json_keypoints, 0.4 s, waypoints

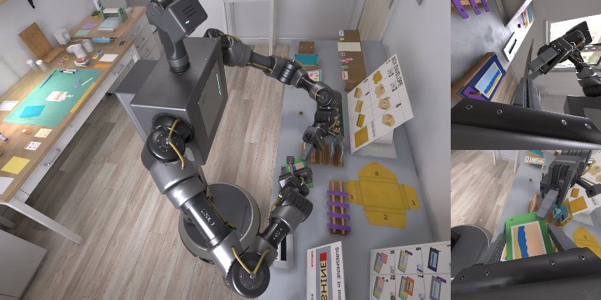R 441 -38 157, 4 81 -59, 86 27 43, 85. L 468 16 164, -34 -90 -27, -41 -12 91, 2. Base. Camera 397 -610 1018, -24 57 -79, 96 24 -12
{"right": {"points": [436.5, -134.9, 226.9, 395.6, -51.8, 134.3, 486.5, -23.7, 179.0]}, "left": {"points": [508.4, 124.1, 195.9, 463.4, 14.6, 173.5, 472.2, 17.1, 154.0]}, "base": [0.0, 0.0, 0.000]}

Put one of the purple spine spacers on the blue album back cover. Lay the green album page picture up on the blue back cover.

{"right": {"points": [436.5, -134.8, 227.1, 397.6, -51.4, 135.2, 484.3, -24.4, 177.7]}, "left": {"points": [508.4, 124.1, 196.3, 459.3, 13.5, 182.7, 476.3, 18.4, 145.1]}}
